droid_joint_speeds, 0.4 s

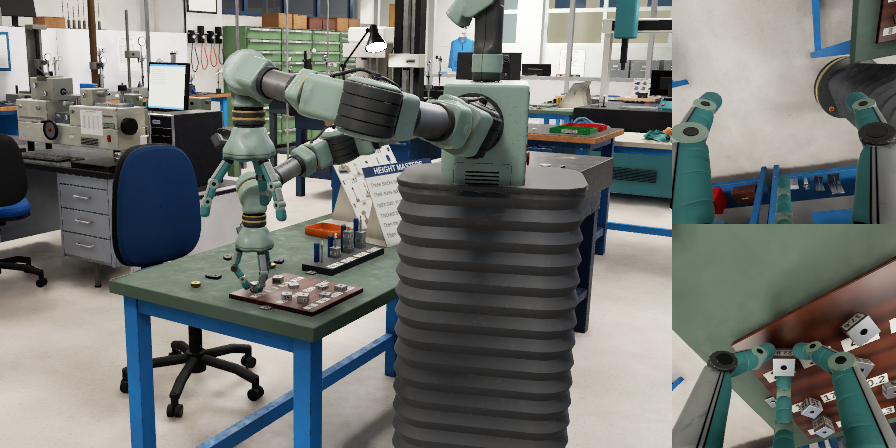R joints 77 6 -104 60 -118 83 21, 568 -18 18, 0 0 -100, -98 -21 0, 26, tips 0 -20 147, 17 10 147, -20 11 147. L joints 115 71 -103 106 -121 121 -96, 424 420 304, 0 0 -100, 0 -100 0, 142, tips 0 82 147, 71 -41 147, -71 -41 147. Torso joints 430. Base. Camera -39 1744 582, 22 -95 -22, -97 -22 1

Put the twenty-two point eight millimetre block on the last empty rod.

[0.04, 0.02, 0.00, 0.05, 0.00, 0.03, 0.02, 0.92, 0.000, -0.004, 0.001, 0.004, 0.002, 0.002, -0.004, 0.000, 0.003, 0.00, 0.00, 0.00, 0.00, 0.00, 0.00, 0.00, 0.00, 0.000, 0.000, 0.000, 0.000, 0.000, 0.000, 0.000, 0.000, 0.000, 0.000, 0.000, 0.000, 0.000]
